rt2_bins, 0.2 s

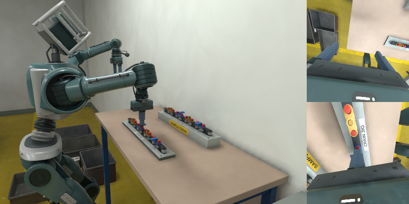R 413 -101 924, 0 1 -100, -100 -1 0, 0. L 421 364 1130, 0 0 -100, 0 -100 0, 110. Base. Camera 3 -1125 1316, 41 88 -25, 91 -42 0

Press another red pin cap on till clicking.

0 128 127 121 128 128 128 254 128 128 128 128 128 128 0 128 128 128
